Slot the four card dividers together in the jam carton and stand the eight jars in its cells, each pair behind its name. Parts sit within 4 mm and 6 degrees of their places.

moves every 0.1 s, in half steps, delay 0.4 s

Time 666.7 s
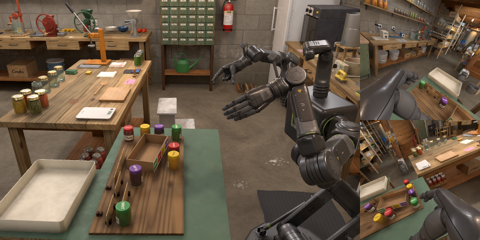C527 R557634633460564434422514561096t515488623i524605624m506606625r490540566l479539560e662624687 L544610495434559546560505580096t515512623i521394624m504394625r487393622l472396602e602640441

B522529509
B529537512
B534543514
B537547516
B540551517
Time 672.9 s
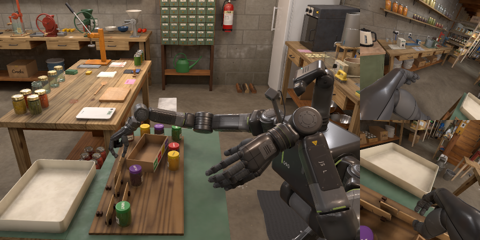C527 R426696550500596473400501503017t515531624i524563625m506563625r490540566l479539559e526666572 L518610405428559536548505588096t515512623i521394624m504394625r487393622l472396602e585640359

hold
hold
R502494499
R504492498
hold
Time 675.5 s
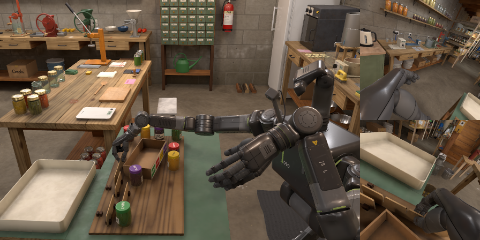C527 R426707561499597474400500504000t515540624i524554626m506554626r490540565l479539558e528669574 L519610405428559536548505588096t515512623i521394624m504394625r487393622l472396602e585640359

R502458499r500500497l500500498
R502436499
R504422500501502502500i498494498r500501498l500501498
R510414502e500466515
R517412508501502502500
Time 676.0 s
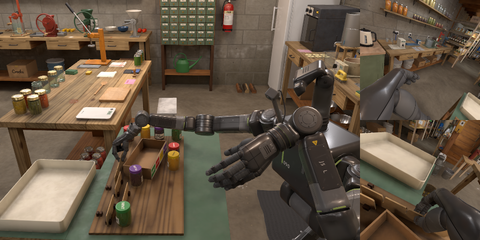C527 R426705561499597474400500504000t515541624i524554625m506554625r490540561l479539555e528669575 L519610405428559536548505588096t515512623i521394624m504394625r487393622l472396602e585640359

R533420516501502502500i498493497r499501499l500501499
R551430526499502503500
R569458537499502503500
R580480543500502504500m499493497r500501499l500501499
R586504545500502504500
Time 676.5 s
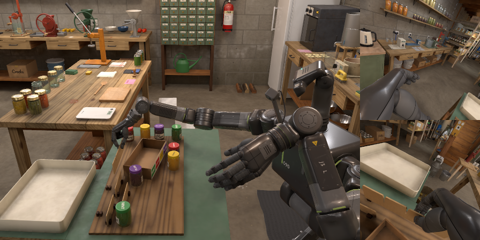C527 R428686562498597475400499505000t515541624i524554626m506554625r490540558l479540552e528661578 L519610405428559536548505588096t515512623i521394624m504394625r487393622l472396602e585640359

R582518543499502503500
R572532538499502503500r500502499
R559540529
R539542518500502500500
R520538506
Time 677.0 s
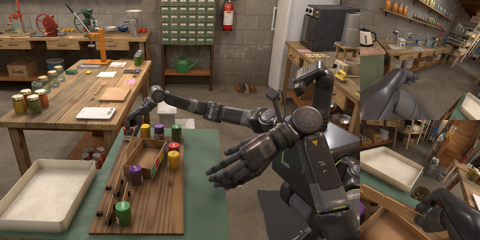C527 R445677572494597475400495508000t515541624i523554625m506554625r490542556l478542551e544661596 L519609405428559536548505587096t515512623i521394624m504394625r487393622l472396602e585640359

R507524501
hold
hold
hold
R499506498500496500500
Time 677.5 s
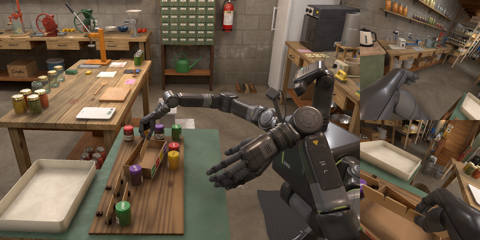C527 R457687578492597475401494509000t515541624i523554625m506554626r490543556l478542551e561653607 L519609405428559536548505588096t515512623i521394624m504394625r487393622l472396602e585640359

R497516497498494501500
R497524497
R499524498
R502530499
R504534498
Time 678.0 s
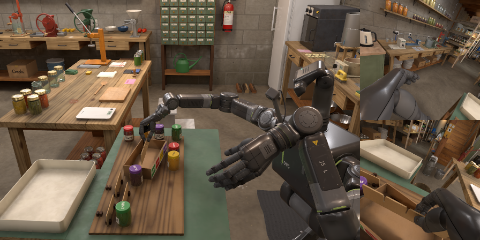C527 R457690578493596475400494507000t515541624i523554625m506554626r490543556l478542551e561653607 L519609405428559536548505588096t515512623i521394624m504394625r487393622l472396602e585640359

R504536498
R501536497
R501530497
R502522499
R504510498500506500500
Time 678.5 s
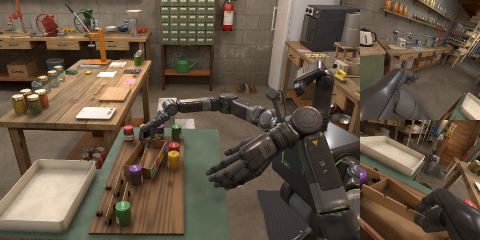C527 R457698578493596474400494507000t515541624i523554625m506554626r490543556l478542551e561655607 L519609405428559536548505588096t515512623i521394624m504394625r487393622l472396602e585640359

R505502498500512500500
R507498497502516499500
R508498499502516499500
R506496499501516502500
R505496498501516502500
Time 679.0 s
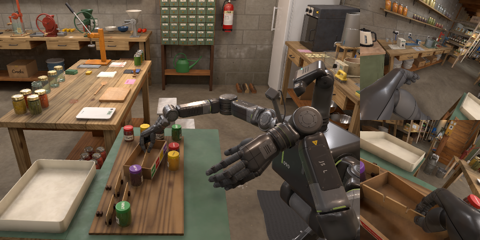C527 R457705578492596474401494509000t515541624i523554625m506554626r490543556l478542551e561656607 L519609405428559536548505588096t515512623i521394624m504394625r487393622l472396602e585640359

hold
hold
hold
Rt500514495
hold
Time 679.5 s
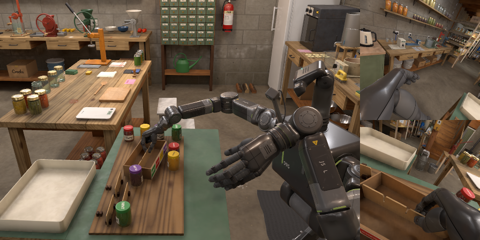C527 R458705578488596476403494523000t515541624i523554625m506554626r490543556l478542551e562654608 L519609405428559536548505588096t515512623i521394624m504394625r487393622l472396602e585640359

R502498499
R502500499
hold
hold
hold
R503498497500502500500
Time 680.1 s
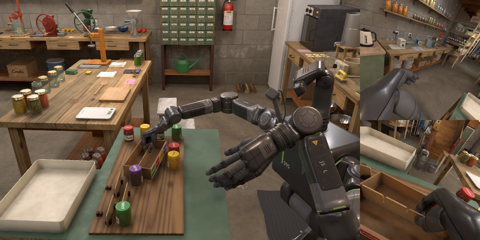C527 R458705578488596476403494523000t514541624i523554625m506554626r490543556l478542551e562654608 L519609405428559536548505588096t515512623i521394624m504394625r487393622l472396602e585640359

R503498497500504500500
R504500498
Rt501510496i500495498m500494497
Rt500504499i500498499m500498499
Rt500499500i500501500m500501500
Rt500499500i499502500m500502500
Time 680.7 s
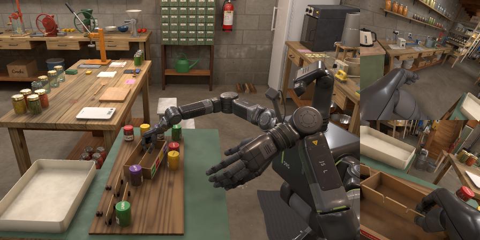C527 R458705578488596476403494525000t514541624i523554625m506554626r490543556l478542551e562654608 L519609405428559536548505588096t515512623i521394624m504394625r487393622l472396602e585640359

Rt500498500i499502500m500502500
hold
R501498497i500501500
Rt500499500i501500500r500498502l500499502
Rt500497500i501501500m500502500r500499504l500499503
Rt501498500r500498507l501498506
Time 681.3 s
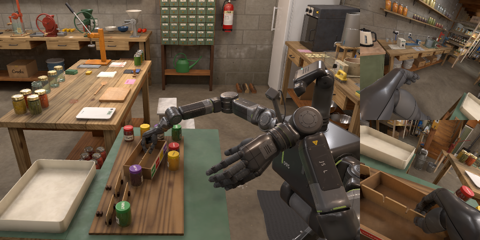C527 R458706578488596476403494525002t514539625i523556625m506556626r490543556l478542551e563654608 L519609405428559536548505588096t515512623i521394624m504394625r487393622l472396602e585640359

Rt501498500l500499504
Ri500501500r500500504
Rr500500502l500500502
Rr500500502
Rt500498500i500502500m501502500
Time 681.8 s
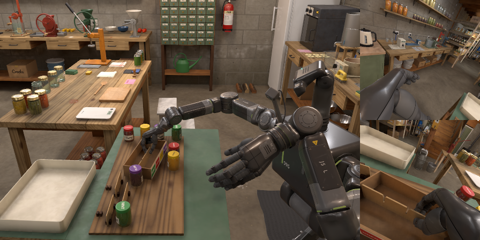C527 R458706578488596476403494525007t515536625i524558625m506558626r490541561l478540555e563654608 L519609405428559536548505588096t515512623i521394624m504394625r487393622l472396602e585640359

Rr500500502l501500501
R502498499r500499501
Rr500499501
Rl500499501
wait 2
R502476499t500497500i500503500m500503500
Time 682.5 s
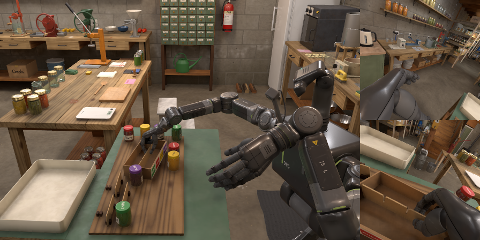C527 R458706578488596476403494525012t515533625i524560625m507560626r490541566l479540558e563654608 L519609405428559536548505588096t515512623i521394624m504394625r487393622l472396602e585640359

R501454497
R500430489503500501500
R497420479508498499500
R490428452512496497500e462530478
R481450423514494496500e439546461
R476474401517492495500
R476494395519494494500
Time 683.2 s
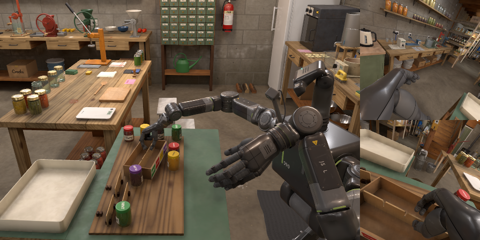C527 R458698577488597477403494525017t515531625i524563625m507563626r490540566l478539559e563653608 L519609405428559536548505588096t515512623i521394624m504394625r487393622l472396602e585640359

R476500390520494496500
R476500390520492496500
R477500392522492495500
R478502390522492495500
R478502390522492495500
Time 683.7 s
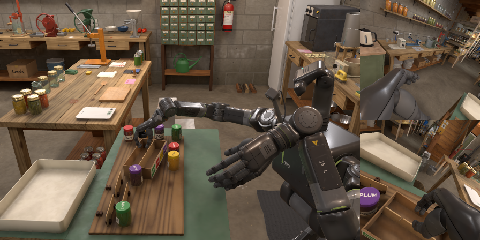C527 R453688558493599490402495520017t515531625i524563625m507563626r490540566l478539559e547664597 L519610405428559536548505588096t515512623i521394624m504394625r487393622l472396602e585640359

R477502394520492496500
R477502394520492496500
R479504393518494496500
R479512402516494497500e467484405
R482524419513496499500
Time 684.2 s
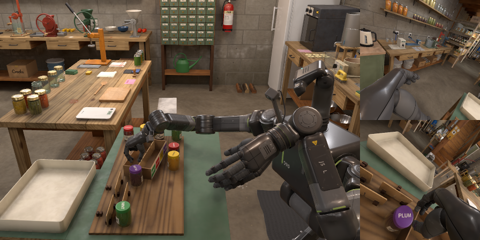C527 R447689530498600508401497512017t515531625i524563625m507563626r490540566l478539559e527669573 L519610405428559536548505588096t515512623i521394624m504394625r487393622l472396602e585640359

R489534450508496499500
R496536480
R499524498
R501508502501500502500
hold
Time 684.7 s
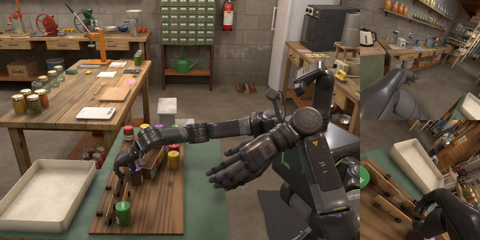C527 R441692505501597524400499506017t515531625i524563625m507563626r490540566l478539559e517666548 L519610404428559536548505588096t515512623i521394624m504394625r487393622l472396602e585640359

R503496501500500500500
R503500501
R503516507
R502532514501498497500t500504500i500498500m500496500
R503538516t500506500i500495500m500494500
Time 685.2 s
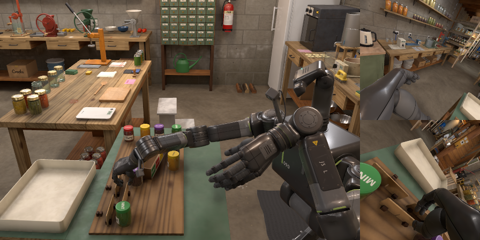C527 R440698503501597526400499505017t515531625i524563625m507563626r490540566l478539559e517668545 L519609405428559536548505588096t515512623i521394624m504394625r487393622l472396602e585640359

R504536514t500506500m500494499
R503522507t500506500i500495500m500494499
R501508502t500505500i500495500m500494500
Rt500505500i500495500
Rt500502500i500495500m499500500
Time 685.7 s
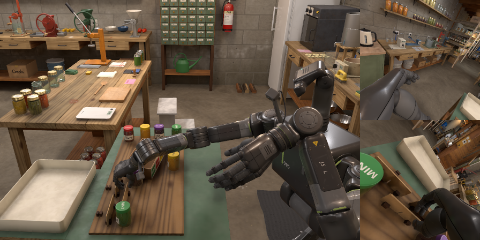C527 R440704505502596526400501504010t515535625i524560625m507559626r490540566l478539559e519671547 L519610404428559536548505588096t515512623i521394624m504394625r487393622l472396602e585640359

R503498501t501504499i500499500m499498499
Rt501510496i499497498m499495497r500500499l501500499
Rt502515494i498495497m500492496r500500497l501500497
Rt502516494i498493497m500492496
Rr500500497l501500497
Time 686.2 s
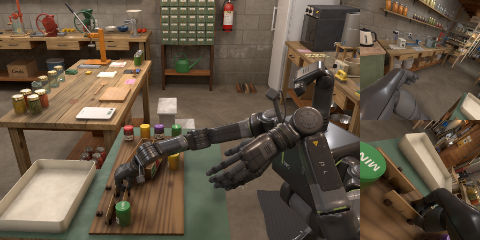C527 R440706505502597526400501504001t515539625i524554626m507554626r490540566l478539559e519672547 L519610404428559536548505588096t515512623i521394624m504394625r487393622l472396602e585640359

Rt501514495r500500497l501501498
Rl501501498
Rr500500497l500500498
hold
R503496503r500500497l500500498
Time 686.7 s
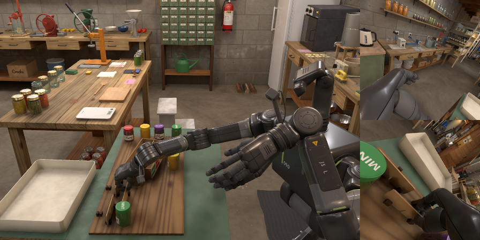C527 R440707505502596526400501504000t515541624i523554625m507554625r490540563l479539556e519672547 L519610404428559536548505588096t515512623i521394624m504394625r487393622l472396602e585640359

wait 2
Ri499494498r500501499l500501499
hold
R500486500
R500468500r499501499l500501499
R503444501498494501500
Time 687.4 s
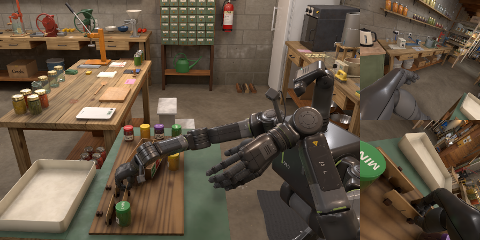C527 R440706506502597526400501504000t515541624i523554625m507554625r491540558l479540552e519672547 L519610404428559536548505588096t515512623i521394624m504394625r487393622l472396602e585640359

R503426503499486503500
R504418509501476502500r500501499
R506424515500468500500e500466535
R505434526498464501500
R506446534498464501500
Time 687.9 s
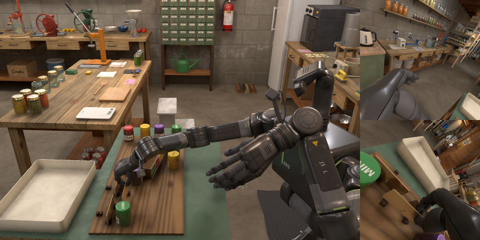C527 R440699506501597526400501501000t515541624i524554625m507554625r490541557l478541551e518670548 L519610404428559536548505588096t515512623i521394624m504394625r487393622l472396602e585640359

R508456542498464501500
R508466547498462501500
R507478551498462501500
R506488554498464501500
R507494556498464501500
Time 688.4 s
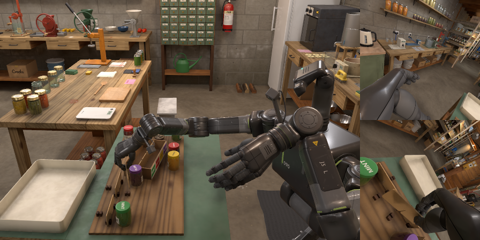C527 R441682511492597524404499472000t515541624i524554625m507554625r490542556l478541551e519663558 L519610405428559536548505588096t515512623i521394624m504394625r487393622l472396602e585640359

R508500553498464501500
R508504553498464501500
R508508553498462501500
R508508553499462503500
R509510555501464502500
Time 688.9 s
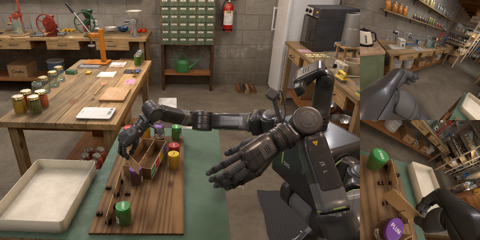C527 R442678525483597519419498441000t515541624i524554625m507554625r490542556l478541551e525662572 L519610405428559536548505588096t515512623i521394624m504394625r487393622l472396602e585640359

R508508558499464503500
R509510560498462501500
R508512562498464501500
R509518566500464500500
R508524558501468502500
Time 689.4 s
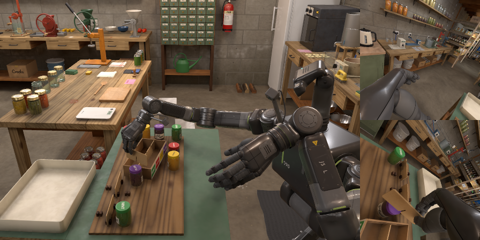C527 R443681541476597510446496416000t515541624i524554625m507554625r490542556l478541551e532663583 L519610405428559536548505588096t515512623i521394624m504394625r487393622l472396602e585640359

R507528541501478502500
R505526522500486500500
R503512507500494500500
hold
hold
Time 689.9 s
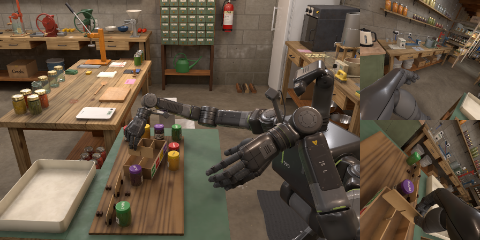C527 R445686555473596502471494405000t515541624i524554625m507554625r490542556l478541551e534663585 L519609405428559536548505588096t515512623i521394624m504394625r487393622l472396602e585640359

hold
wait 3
R503496497
hold
hold
hold
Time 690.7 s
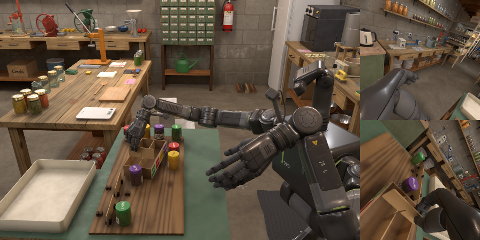C527 R445689557473596501474494404000t515541624i524554625m507554625r490542556l478541551e534663584 L519610405428559536548505588096t515512623i521394624m504394625r487393622l472396602e585640359

R502504499503498501500
R503512501504496500500
R502516499
R502516499502498499500
R502518499
R503520501
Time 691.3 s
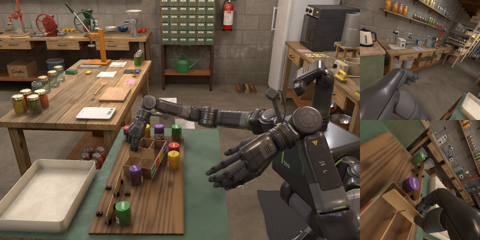C527 R445689557473596502475495403000t515541624i524554625m507554625r490542556l478541551e534664584 L519609405428559536548505588096t515512623i521394624m504394625r487393622l472396602e585640359

R502522499e507504506
R504522498
R504524498
R502524499
R502514499
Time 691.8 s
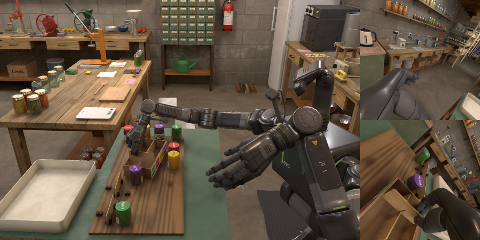C527 R445695557474596503476496403000t515541624i524554625m507554625r490542556l478541551e534665584 L519610405428559536548505588096t515512623i521394624m504394625r487393622l472396602e585640359

hold
hold
hold
R504508498
R504518498
